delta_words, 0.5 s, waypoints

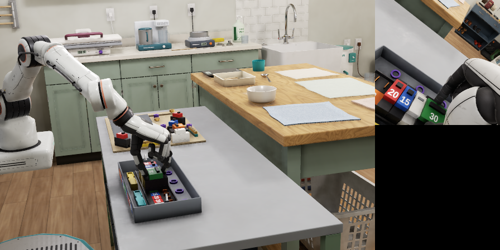R -129 530 1374, 1 100 2, 97 -1 25, 20, tips 21 38 177, 22 96 178, 9 64 89, -14 60 80, -31 59 72. Base. Camera 605, -1 27 96, 100 5 0

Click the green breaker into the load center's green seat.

R left 1 down 20 tipnear 1 close 16t502516496i502485496m500500500r500500500l501500500 B500500500
